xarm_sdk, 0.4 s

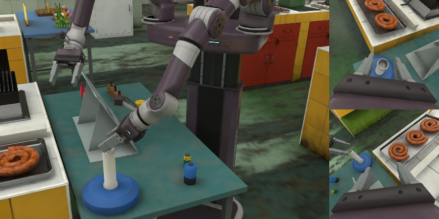R 420 -387 311, 74 20 -65, 26 -97 0, 70. L 566 -118 209, 16 -75 -64, -98 -22 1, 57. Base. Camera 1381 435 766, -83 -37 -42, -41 91 1
right.set_servo_cartesian([420.3, -387.1, 310.9, -180.0, -49.7, 15.0])
right.set_gripper_position(634)
left.set_servo_cartesian([565.7, -117.9, 208.8, 179.0, -49.9, -76.5])
left.set_gripper_position(511)
base.move(0.0, 0.0, 0.0)

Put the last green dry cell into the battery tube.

right.set_servo_cartesian([420.4, -387.5, 310.7, -179.9, -49.7, 14.9])
left.set_servo_cartesian([546.5, -89.3, 227.1, 179.0, -49.8, -76.5])
base.move(0.2, 0.0, 0.0)
